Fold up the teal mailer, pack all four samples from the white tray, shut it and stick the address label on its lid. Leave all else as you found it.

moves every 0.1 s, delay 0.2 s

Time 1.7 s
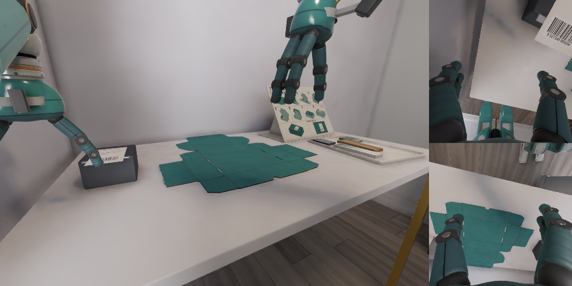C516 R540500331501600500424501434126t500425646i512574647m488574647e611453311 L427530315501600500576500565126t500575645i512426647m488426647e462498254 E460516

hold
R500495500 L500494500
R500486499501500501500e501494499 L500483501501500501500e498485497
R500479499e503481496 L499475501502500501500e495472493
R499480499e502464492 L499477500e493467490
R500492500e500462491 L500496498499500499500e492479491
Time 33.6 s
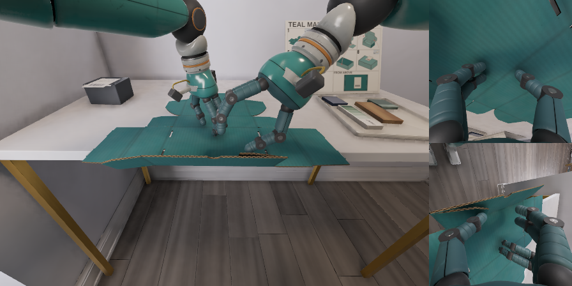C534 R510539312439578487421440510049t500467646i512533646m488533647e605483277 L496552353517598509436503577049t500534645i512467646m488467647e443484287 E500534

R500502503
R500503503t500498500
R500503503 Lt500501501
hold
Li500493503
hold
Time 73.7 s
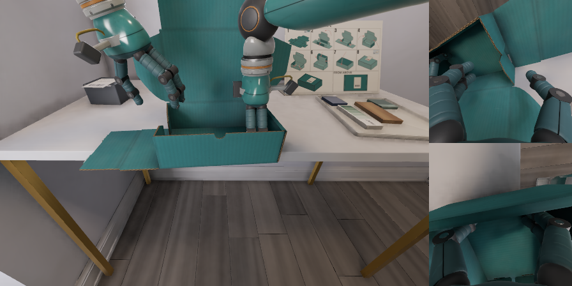C534 R522555338507600498496499400072t500455646i512543646m488545647e571478291 L468528334526595519410516542090t500554645i512447646m488447647e397468276 E500534

L471509466510512492500
Rm500478500 L470510466510512492500
L469512467510512492500
Rt500502500 L468517470509511493500
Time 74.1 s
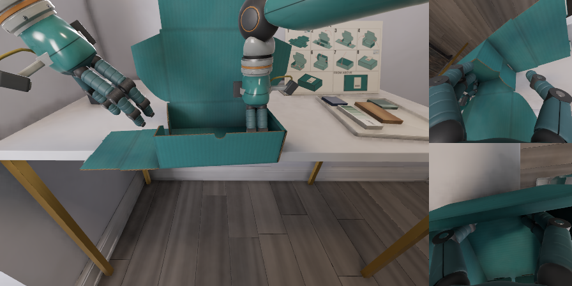C534 R523555338507600498496498400072t500455646i512543646m488545646e571478291 L457529320539588527422516560090t500554645i512447646m488447647e379468260 E500534

Rm500477499 L466525478508508495500
L465533485507506498500
Rm500476499 L464537489507504499500
Rt500503500 L467539491507503500500
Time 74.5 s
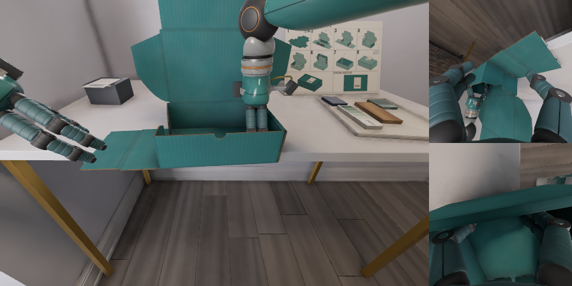C534 R522555338507600498496498400072t500455645i512543646m488545646e571478291 L443538308551580533433513573090t500554645i512447646m488447647e367465239 E500534

Rm500476499 L482545496504502500500e499516497
Rm500475499 L500548502
Rt500504500 L518533508
L527512509
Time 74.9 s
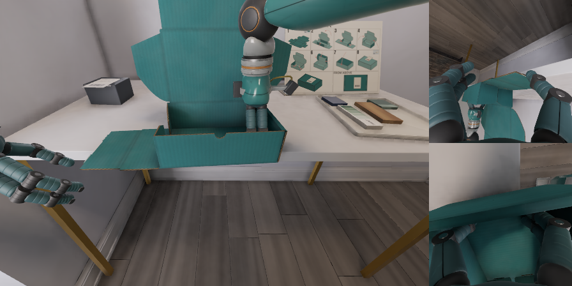C534 R523555338507600498496498400072t500454645i512543646m488545646e571478291 L433555304552577537436507576090t500554645i512447646m488447647e364468232 E500534

Rm500475499 L522487508500502501500
Rt500504501m500475499 L513469506501505502500
L510461505502506502500
L512461506503507503500
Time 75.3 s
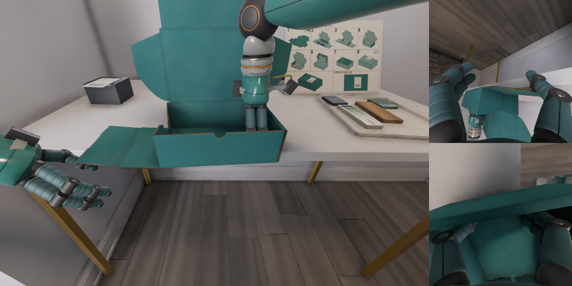C534 R522555338507600498496498400070t500456645i512543646m488543646e571477291 L442556307553577536437506578090t500554645i512447646m488447647e367475238 E500534

L517466510505506506500
Rt500503500m500480499 L521474513507505510500
Rm500481500 L523483515508503513500
Rm500483500 L523490516508501516500
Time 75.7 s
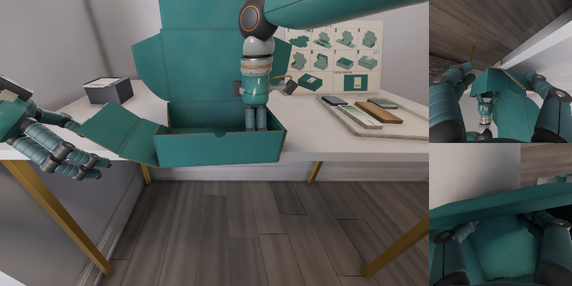C534 R522555338507600499496499400068t500456646i512543646m488539646e571477291 L448540309550578537444496583090t500554645i512447646m488447647e367468239 E500534

Rm500484501 L525494516507500517500
Rm500486501 L528496515506498516500
Rt500502500m500488501 L533500511502494516500e539514546
Rm500490502 L535502508498492516500
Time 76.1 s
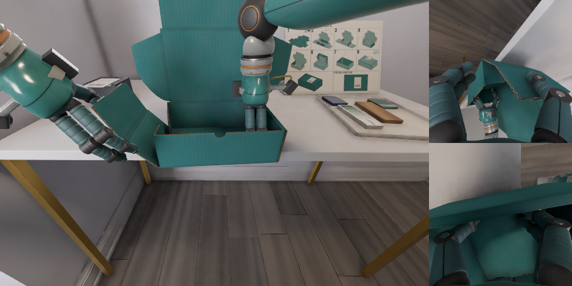C534 R522555339507600499496499400066t500457646i512543646m488536646e571477291 L458535316531583546449474582090t500554645i512447646m488447647e374472251 E500534

Rm500492502 L529502510494497515500t500499500
Rt500501500m500493502 L522502511492504514500
Rm500494502 L516501509493509513500
Rm500495502 L513500507495513512500
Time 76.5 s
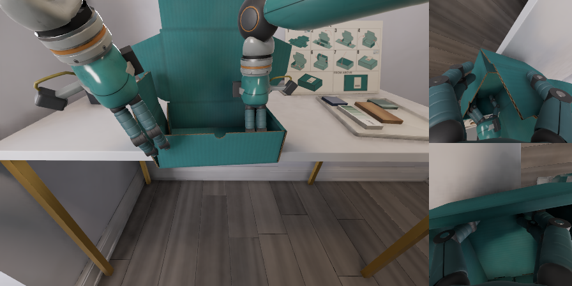C534 R522555339507600499495499400065t500457646i512543646m488536646e571478291 L470535319509590544450466580090t500554645i512447646m488447647e391476271 E500534

Rm500497503 L512501505498516509500
Rt500500499m500498503 L513501505500517506500
Rt500499500m500499503 L516503504498518504500
Rm500501503 L518506504494518504500
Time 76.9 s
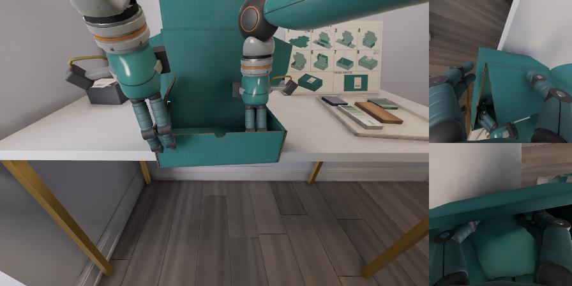C534 R522555339507600499495499400065t500457646i512543646m488537646e571478291 L475535321502593538472464589090t500554645i512447646m488447647e402473278 E500534

Rm500502503 L516510505490516505500
Rm500503503 L513512506488513506500t500498501
Rt500498500m500505503 L510514505485509506500
Rm500506503 L508515505484505507500t500498501
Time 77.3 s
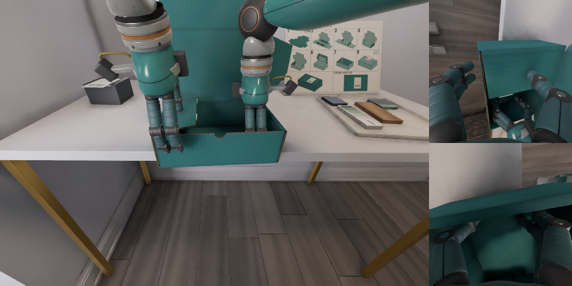C534 R522555339507600499496499400065t500457645i512543646m488537646e571478291 L482537323503596528497472596091t500555645i512447646m488447647e408472282 E500534

Rt500497500m500507503 L504517505484500508500
Rm500507503 L500519505484497510500t500498500
Rm500508503 L496520504485495511500
Rm500509503 L492517503487493511500
